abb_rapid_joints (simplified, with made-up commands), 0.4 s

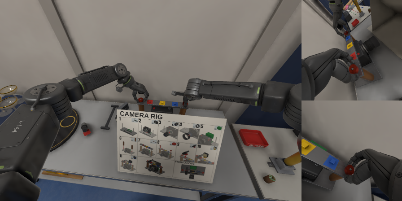R joints 96 29 -115 88 56 -59 86, 626 -128 949, 0 0 -100, 98 -18 0, 33, tips 12 16 104, 20 62 105, 5 62 105, -8 34 53, -18 33 47. L joints 82 28 -93 56 121 -60 -63, 627 122 950, 0 0 -100, -18 98 0, 31, tips 12 -19 104, 20 -62 105, 5 -62 105, -8 -34 50, -18 -34 45. Torso joints 755. Base. Camera 137 9 1428, 71 8 -70, 11 -99 0
T_ROB_R: MoveAbsJ [96.4,28.6,-115.3,87.9,56.4,-59.0,85.7], v10, fine, tool0;
T_ROB_R: g_MoveTo 33.1;
T_ROB_R: Set_thumb [12.0,16.4,104.3];
T_ROB_R: Set_index [20.4,62.1,105.0];
T_ROB_R: Set_middle [5.3,62.0,105.4];
T_ROB_R: Set_ring [-8.3,33.9,52.8];
T_ROB_R: Set_little [-17.7,32.7,47.4];
T_ROB_L: MoveAbsJ [82.5,28.4,-93.0,56.4,121.0,-59.9,-62.8], v10, fine, tool0;
T_ROB_L: g_MoveTo 30.5;
T_ROB_L: Set_thumb [11.8,-18.7,104.4];
T_ROB_L: Set_index [20.2,-61.8,105.4];
T_ROB_L: Set_middle [5.1,-61.8,104.5];
T_ROB_L: Set_ring [-7.8,-33.6,50.3];
T_ROB_L: Set_little [-18.1,-34.0,44.9];
Set_torso [754.5];
Set_base [0.0,0.0,0.0];

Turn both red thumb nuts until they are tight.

T_ROB_R: MoveAbsJ [97.6,33.2,-117.1,88.0,63.5,-42.4,59.2], v50, fine, tool0;
T_ROB_R: g_MoveTo 32.7;
T_ROB_R: Set_thumb [12.6,16.8,104.3];
T_ROB_R: Set_index [19.6,61.6,105.0];
T_ROB_R: Set_middle [5.3,61.9,105.3];
T_ROB_R: Set_ring [-8.3,34.4,55.0];
T_ROB_R: Set_little [-17.6,32.6,49.7];
T_ROB_L: MoveAbsJ [89.4,34.0,-105.3,72.6,109.9,-40.5,-26.4], v200, fine, tool0;
T_ROB_L: g_MoveTo 32.4;
T_ROB_L: Set_thumb [12.6,-16.8,104.4];
T_ROB_L: Set_index [20.2,-61.4,105.4];
T_ROB_L: Set_middle [5.1,-61.8,105.5];
T_ROB_L: Set_ring [-8.8,-33.3,55.6];
T_ROB_L: Set_little [-18.1,-32.9,50.0];
Set_base [-0.1,0.0,0.0];
